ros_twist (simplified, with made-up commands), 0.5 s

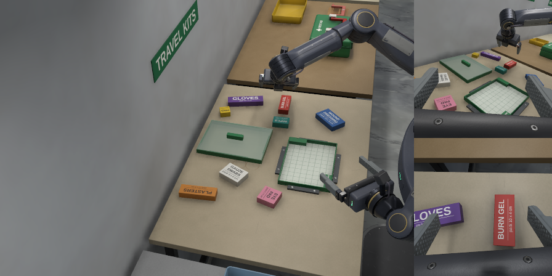R 627 -225 115, 15 -65 -75, -99 -15 -7, 110. L 364 342 253, 65 -76 -7, -76 -65 6, 110. Base. Camera 398 1289 1117, 25 -73 -63, -96 -28 -6

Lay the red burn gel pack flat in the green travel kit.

right_twist: {linear: {x: -0.035, y: -0.023, z: 0.004}, angular: {x: -0.07, y: 0.11, z: -0.19}}
right_gripper: {position: 0.110}
left_twist: {linear: {x: 0.000, y: 0.000, z: 0.000}, angular: {x: 0.00, y: 0.00, z: 0.00}}
left_gripper: {position: 0.110}
cmd_vel: {linear: {x: 0.000, y: 0.000}, angular: {z: 0.000}}
